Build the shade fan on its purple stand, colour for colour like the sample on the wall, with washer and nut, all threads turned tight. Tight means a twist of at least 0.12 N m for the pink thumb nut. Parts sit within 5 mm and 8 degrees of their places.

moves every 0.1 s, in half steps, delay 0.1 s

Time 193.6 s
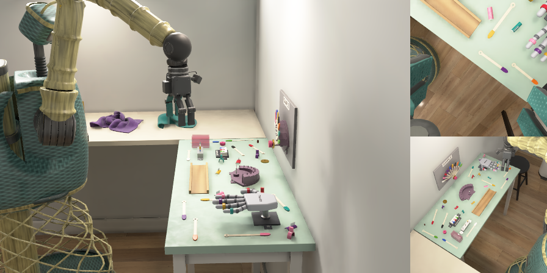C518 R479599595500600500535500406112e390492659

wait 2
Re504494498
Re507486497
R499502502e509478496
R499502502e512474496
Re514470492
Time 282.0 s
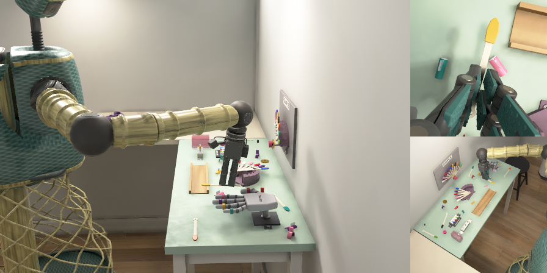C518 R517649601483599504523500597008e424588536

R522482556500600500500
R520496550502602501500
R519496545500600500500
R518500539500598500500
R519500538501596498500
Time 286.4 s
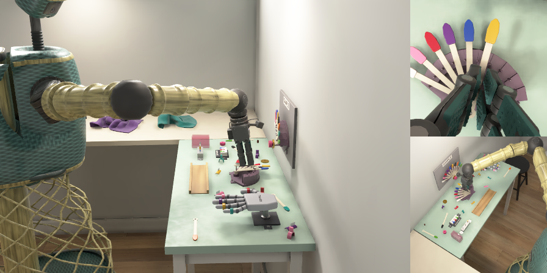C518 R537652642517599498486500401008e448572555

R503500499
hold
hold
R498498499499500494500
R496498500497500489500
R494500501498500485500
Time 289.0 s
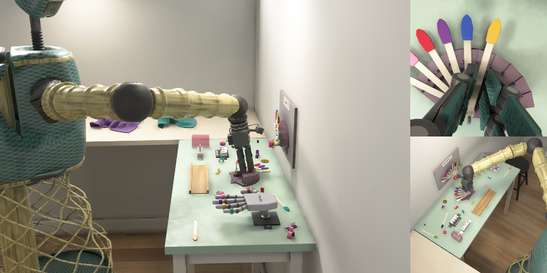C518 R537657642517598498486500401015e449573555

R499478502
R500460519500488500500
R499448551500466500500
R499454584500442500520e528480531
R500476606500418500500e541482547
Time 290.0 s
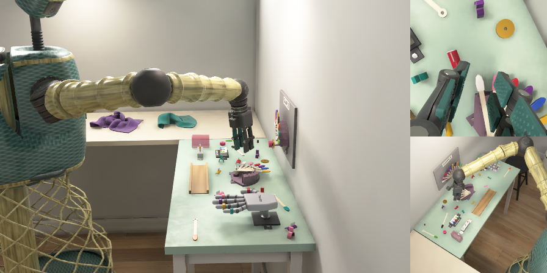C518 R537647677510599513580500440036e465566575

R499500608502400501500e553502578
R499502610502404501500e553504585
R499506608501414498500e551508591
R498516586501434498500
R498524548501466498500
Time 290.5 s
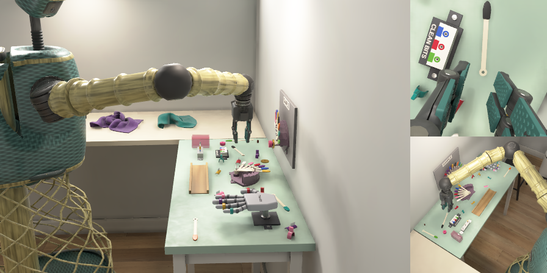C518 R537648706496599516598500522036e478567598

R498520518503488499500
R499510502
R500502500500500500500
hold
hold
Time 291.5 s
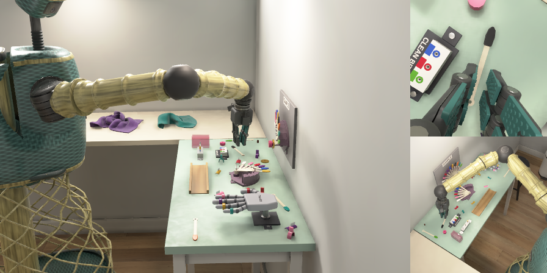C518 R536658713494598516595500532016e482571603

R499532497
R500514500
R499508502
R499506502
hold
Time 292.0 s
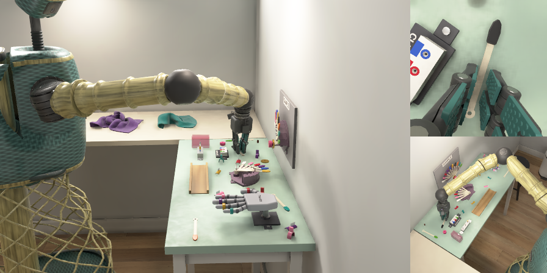C518 R536664713495599516595500531016e482573603

R499506502500502500492
hold
hold
R500506500502500501497
hold
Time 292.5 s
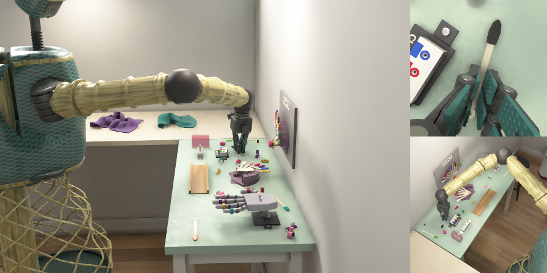C518 R536664713495599516595500531008e482573603

hold
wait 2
R500490500
R500470500
R499434490500506500500e486476477
R498412473500518500500e478468463
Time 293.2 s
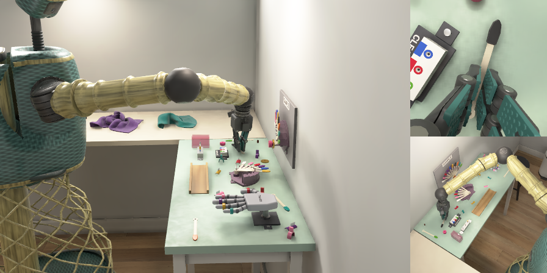C518 R536658712495598517596500529008e481570601

R498428435500546500500e465470436
R498458405500572500500e450478410
R497484387500590500500e445490404
R499494388500598500500e443494410
R499500396500600500500e447498422
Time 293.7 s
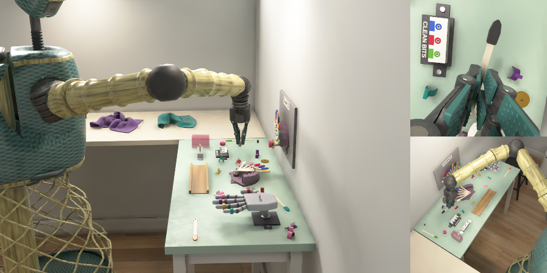C518 R536647688507598517593500464008e468565580

R497500399499600502500e451502432
R497500399499602502500e453500440
R500500398500600500500e456506446
R499498396498600499500e456512446
R496498394497600501500e456514449
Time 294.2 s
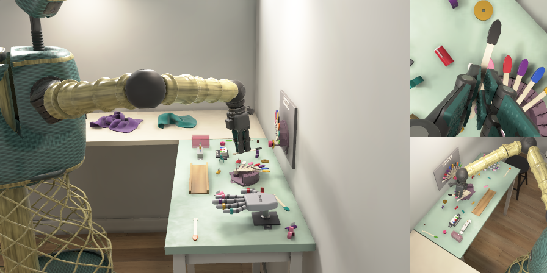C518 R535647660517598505526501403008e455567562

R497500399499590502500
R499500407499576502500
R498498423497556501500
R498500442497540501500
R500508469498522499500
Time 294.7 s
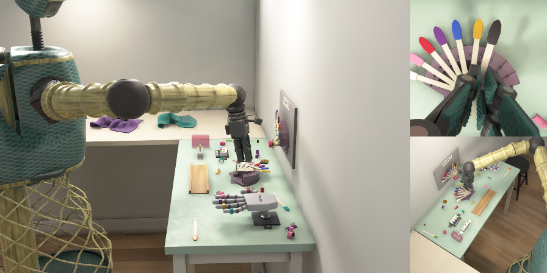C518 R534647637516599494464500407008e445571553

R499514490
hold
hold
hold
R505502510
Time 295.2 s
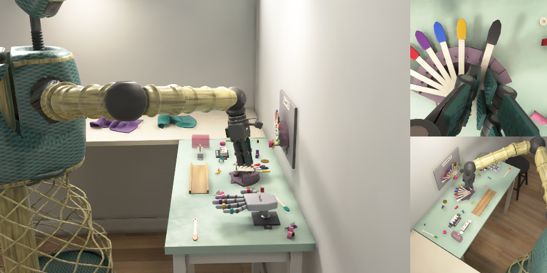C518 R534649636516598493461500408008e445572552

R509504520
R507506519
R504504512
R501504506
R501506503
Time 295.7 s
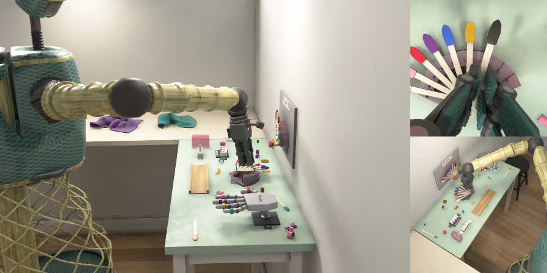C518 R536651639516598493461500408008e448570555

hold
R498502499
R497500501e499508497
R496500502
R500502504
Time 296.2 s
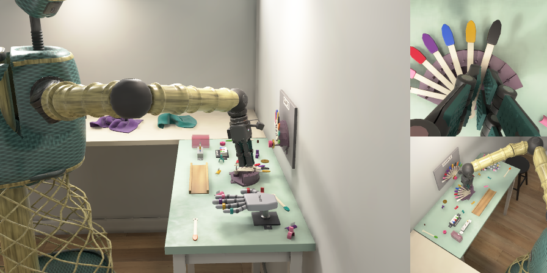C518 R536652639516598493461500408008e448571555

R502500504
R503500499
hold
R503500499
R503500499500500500500
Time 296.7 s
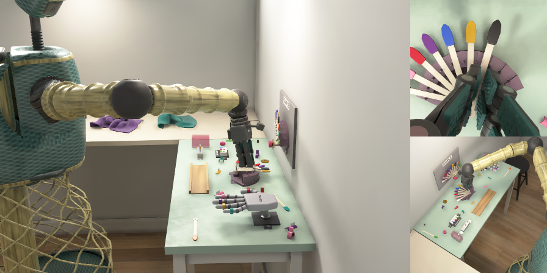C518 R536652639516598493461500408008e448571555

hold
hold
R499500502499500494500
R496500502496500491500
R494500501494500487500
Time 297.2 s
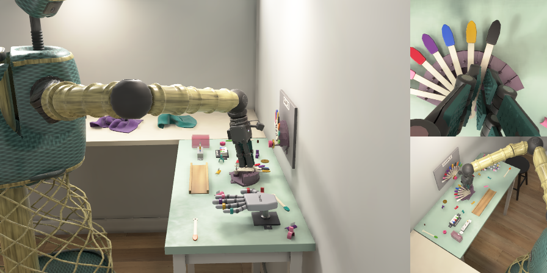C518 R536652639519598492462500408008e448571555

R496500502493500484500
R495502504494500487500
R495502504496500491500
R499500502
R501500498
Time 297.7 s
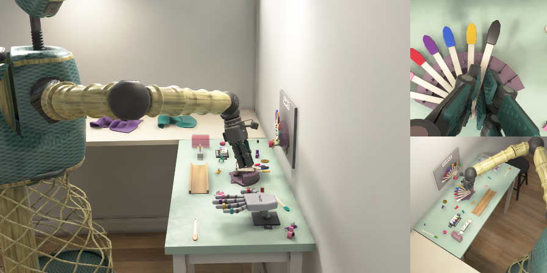C518 R535653640528595489462500408008e447571554

R501502498501500503500
R497502501501500506500
R500502500503500507500
R502504501503500507500
R502510501503500511500
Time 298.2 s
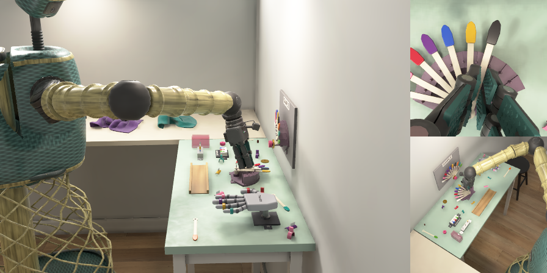C518 R536654639524597490462500408008e447571554

R503516499505500515500
R502514501504500512500
R500508500503500507500
hold
hold
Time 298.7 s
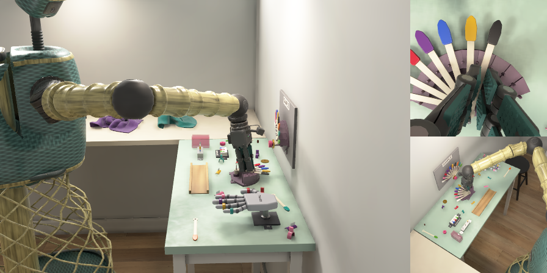C518 R536657639516599493461500408008e449571556

hold
R499500502500500500507
hold
hold
hold
R500490500
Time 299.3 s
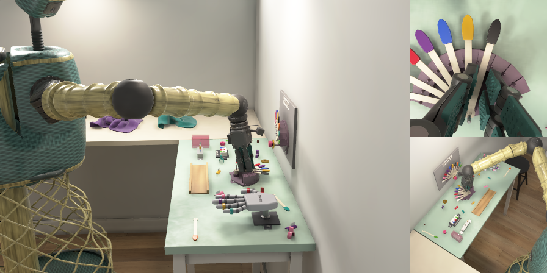C518 R536657639516599493462500408015e449571556

R500476500
R494450491500504500500
R483424475500508500500e467504470
R467424447500516500521
R453454414500530500500
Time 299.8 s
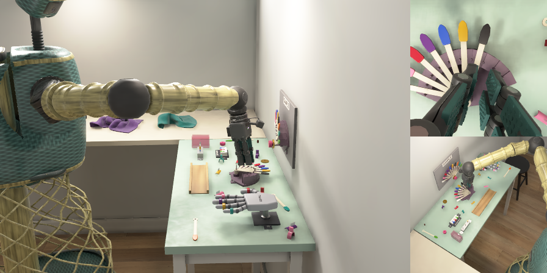C518 R534645635516599493458500409015e442572550

R444480394500540500500
R438496388500546500500
R436500387497550501500
R436500387497552501500
R435500389499552502500
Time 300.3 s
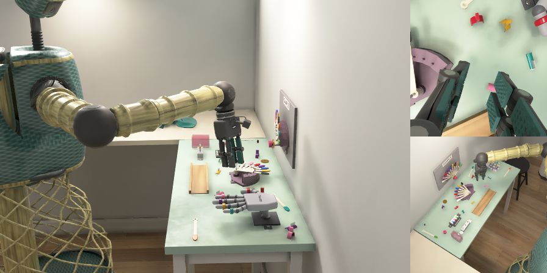C518 R518640607512598488426501432036e419592533

R436500387499554502500
R436500387499554502500
R436502387499552502500
R435502389496550502500e420572485
R435502389496546502500
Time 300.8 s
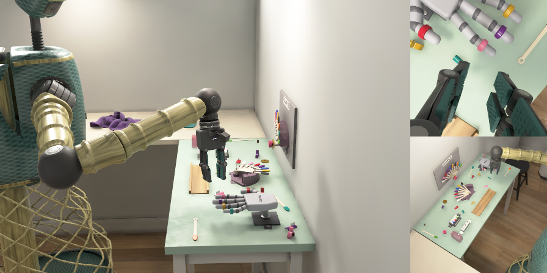C518 R502640577505599485404501474036e396616527

R442514400499538502500
R452540418499530502500
R466550448496518502500
R484546480496508502500e467498493
R496530500e482480491
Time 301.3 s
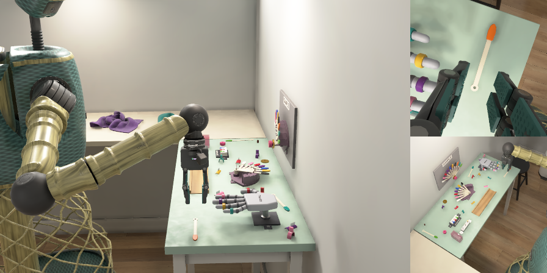C518 R490649555500599484400500500036e381625526

Re492488495
R497498508498500499500
hold
hold
hold
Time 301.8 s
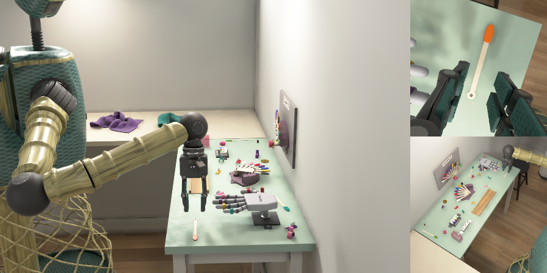C518 R490652555500598483400500501036e381624525

hold
R500500504
R500502504
hold
hold
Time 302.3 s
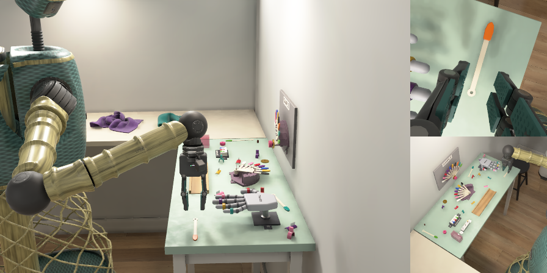C518 R490651556500598482400500501036e381624525

hold
R502514489500500500479e490490496
R502528482e481482493
R500546486500498500500e480488494
R500558493
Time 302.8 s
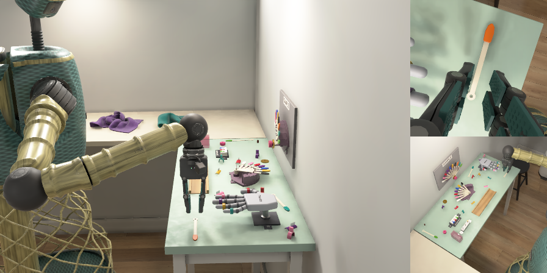C518 R490655554500598482400500500015e379621524

R501550498
R500530500
R499516502
R499510502
R499506502500500500493
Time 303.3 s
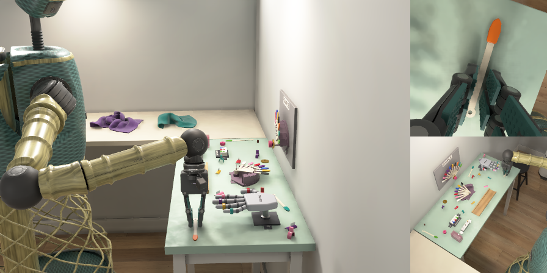C518 R490664553500598483400500500015e377621524

hold
R499506502500500500494
hold
hold
R500506500500500500497
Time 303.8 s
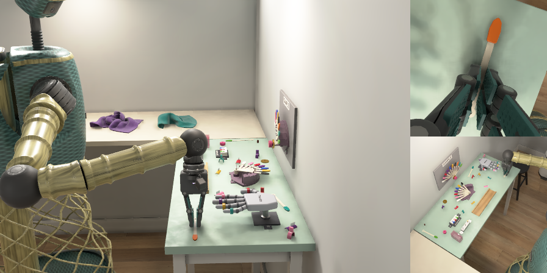C518 R490664554500599483400500500008e377621524

hold
hold
R500490500
R500468500
R503432507
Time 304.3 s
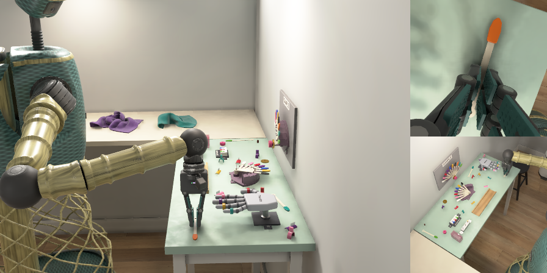C518 R490662553500599483400500500008e377621524

R507404519498496499500e524464496
R520398548497490501500e549448497
R530414576499484502500
R545444601499474502500
R554474614498468499500
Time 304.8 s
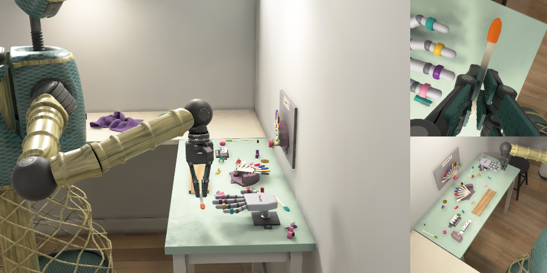C518 R497641566502599483401500487008e392610524

R556494618498464499500
R556498618500460500500
R554500617500458500500
R555500615500458500500
R559502613503458499500
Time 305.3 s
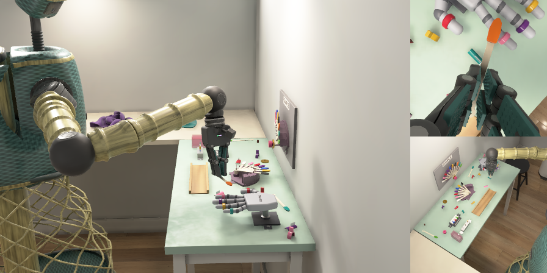C518 R512640597508598483412499453008e416594532

R560504611503460499500
R561504606503462499500
R560506604503464499500
R556514592503470499500
R547522576503476499500
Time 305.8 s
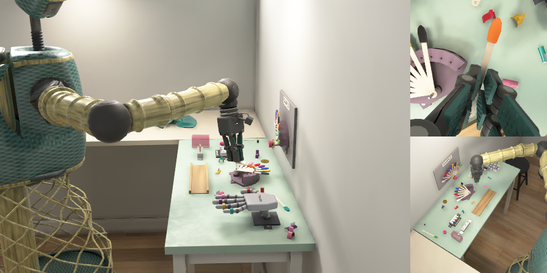C518 R527640627512598487432499427008e438580546

R535534550503484499500
R523544531501490498500
R511534516
R503520507501498498500
R500510500
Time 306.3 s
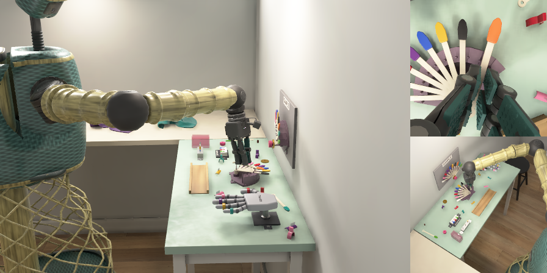C518 R532649635514598489439499421008e446578552

hold
hold
hold
hold
hold
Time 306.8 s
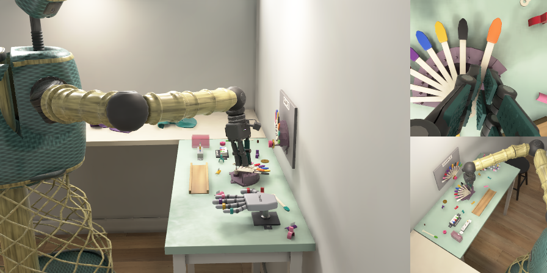C518 R533649635514598489439500421008e446578552

R499500497
hold
hold
hold
R504502509
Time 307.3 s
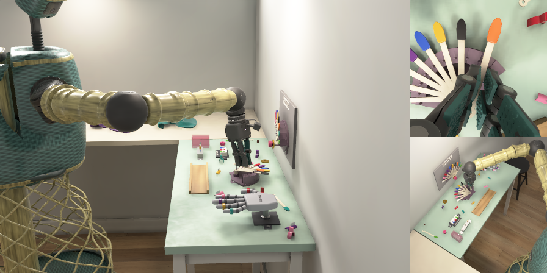C518 R533650634514598489439500421008e445578551

R508504517
R510504518
R507504511
R501504506
R499506502
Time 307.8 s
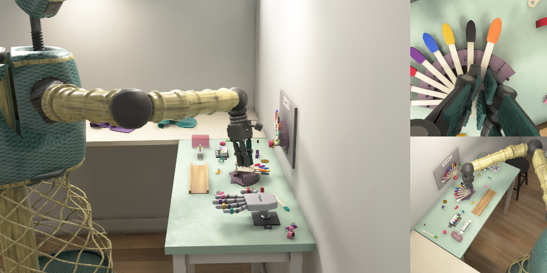C518 R535651637514598489439500421008e448577554

hold
R498502499
R497502501
R498502503
R501500503
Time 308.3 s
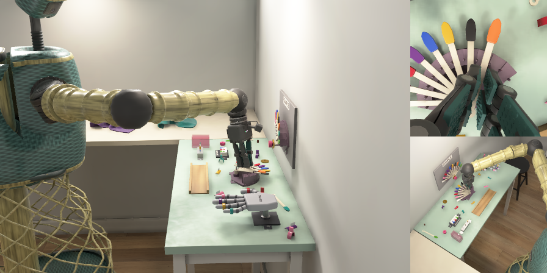C518 R534652637514598489439500421008e448578554

R503500502
R503500499
R501502498
hold
hold
R501500498
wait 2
R500500500496500495500
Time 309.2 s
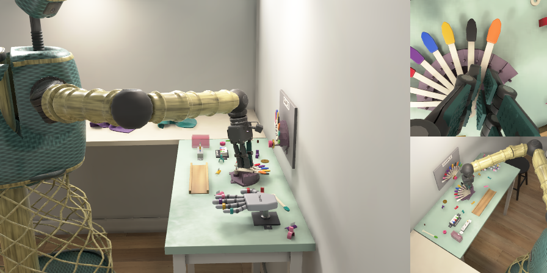C518 R535652637513599490439500421008e448578554

R496500502494500491500
R496502502491500487500
R498502503490500486500
R497500505490500489500
R497500505494500491500
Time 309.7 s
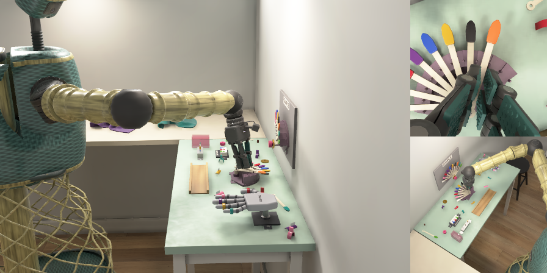C518 R534653638522596483439500421008e448577554

R500500500
R502502497500500500500
R501502498502500504500
R497502501504500505500
R500504500504500505500
